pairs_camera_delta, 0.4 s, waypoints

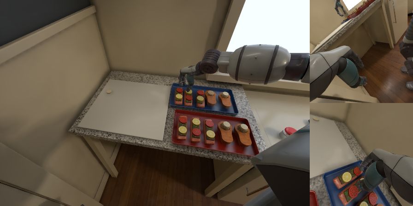R 187 -103 850, 1 69 73, -42 -66 63, 39, tips 21 28 153, 30 88 155, 5 87 155. L -320 504 564, 4 64 77, -58 64 -51, 35, tips 22 -30 153, 30 -85 155, 6 -86 154. Base. Head -25 46. Camera 1543, 0 -69 -72

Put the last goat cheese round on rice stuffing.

R: position x=-151 y=-5 z=+13 rotation rx=+0.0 ry=-0.2 rz=+0.1 grip=+1 thumb thumb_x=+0 thumb_y=-1 thumb_z=+0 index index_x=+0 index_y=+0 index_z=+0 middle middle_x=+0 middle_y=+0 middle_z=+0 | L: position x=+0 y=+1 z=+0 rotation rx=+0.0 ry=+0.1 rz=-0.1 grip=-1 thumb thumb_x=+0 thumb_y=+0 thumb_z=+0 index index_x=+1 index_y=-1 index_z=-1 middle middle_x=+0 middle_y=+0 middle_z=+0 | base forward=+0 left=+0 turn_left=+0.0 | head pan=+0.1 tilt=+0.0
